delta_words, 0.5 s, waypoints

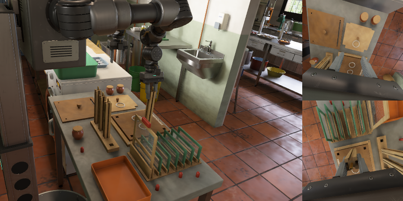R 65 511 1072, 10 98 -20, -87 -1 -50, 28. L -150 455 1392, 0 100 0, 87 0 50, 52. Base. Camera 762, 6 45 89, 99 -12 0

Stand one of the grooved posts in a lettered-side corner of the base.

R right 99 down 11 away 68 tipaway 1 ccw 1 close 28 L left 1 up 1 tipaway 0 B500500500
